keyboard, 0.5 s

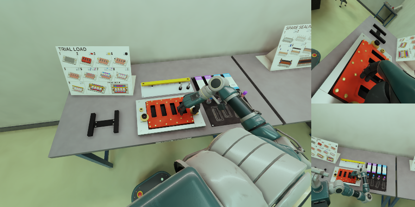R 178 601 347, 0 100 -1, -99 0 -12, 60, tips 25 7 124, 23 82 125, 6 82 125, -9 40 66, -21 39 60. Base. Head -30 56. Camera 1541, 0 83 56, 100 0 0

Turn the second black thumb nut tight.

> d13 f1 w15 q3 x10 thumb -5 2 0 B 1 1 0.3
